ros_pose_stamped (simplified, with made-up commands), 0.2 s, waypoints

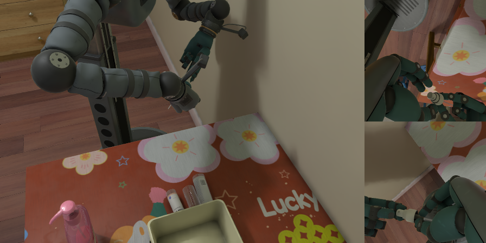R 262 -137 860, -42 83 -36, 63 -2 -78, 0, tips 16 37 124, 16 55 125, 6 44 67, -10 42 59, -22 40 54. L 269 -83 870, -17 -97 -18, 29 -23 93, 27, tips 15 -26 124, 23 -68 125, 6 -68 125, -10 -40 66, -21 -39 60. Camera 454 -851 1490, -18 66 -73, 96 27 0
right_pose: {position: {x: 0.2619, y: -0.1371, z: 0.8600}, orientation: {x: -0.714, y: -0.416, z: -0.032, w: 0.563}}
right_gripper: {position: 0.0000}
right_thumb: {thumb_x: 0.0163, thumb_y: 0.0374, thumb_z: 0.1239}
right_index: {index_x: 0.0162, index_y: 0.0546, index_z: 0.1251}
right_middle: {middle_x: 0.0063, middle_y: 0.0439, middle_z: 0.0665}
right_ring: {ring_x: -0.0100, ring_y: 0.0416, ring_z: 0.0590}
right_little: {little_x: -0.0217, little_y: 0.0401, little_z: 0.0541}
left_pose: {position: {x: 0.2694, y: -0.0828, z: 0.8703}, orientation: {x: 0.767, y: 0.061, z: -0.159, w: 0.619}}
left_gripper: {position: 0.0270}
left_thumb: {thumb_x: 0.0151, thumb_y: -0.0262, thumb_z: 0.1241}
left_index: {index_x: 0.0234, index_y: -0.0680, index_z: 0.1252}
left_middle: {middle_x: 0.0064, middle_y: -0.0683, middle_z: 0.1251}
left_ring: {ring_x: -0.0097, ring_y: -0.0403, ring_z: 0.0661}
left_little: {little_x: -0.0213, little_y: -0.0390, little_z: 0.0596}

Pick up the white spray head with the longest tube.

right_pose: {position: {x: 0.2614, y: -0.1375, z: 0.8598}, orientation: {x: -0.704, y: -0.422, z: -0.032, w: 0.570}}
right_gripper: {position: 0.0005}
right_thumb: {thumb_x: 0.0173, thumb_y: 0.0421, thumb_z: 0.1224}
right_index: {index_x: 0.0173, index_y: 0.0501, index_z: 0.1244}
right_middle: {middle_x: 0.0063, middle_y: 0.0438, middle_z: 0.0665}
right_ring: {ring_x: -0.0102, ring_y: 0.0416, ring_z: 0.0589}
right_little: {little_x: -0.0213, little_y: 0.0401, little_z: 0.0543}
left_pose: {position: {x: 0.2668, y: -0.0973, z: 0.8669}, orientation: {x: 0.767, y: 0.061, z: -0.159, w: 0.619}}
left_gripper: {position: 0.0234}
left_thumb: {thumb_x: 0.0151, thumb_y: -0.0292, thumb_z: 0.1241}
left_index: {index_x: 0.0234, index_y: -0.0666, index_z: 0.1254}
left_middle: {middle_x: 0.0064, middle_y: -0.0667, middle_z: 0.1253}
left_ring: {ring_x: -0.0107, ring_y: -0.0403, ring_z: 0.0662}
left_little: {little_x: -0.0214, little_y: -0.0390, little_z: 0.0586}
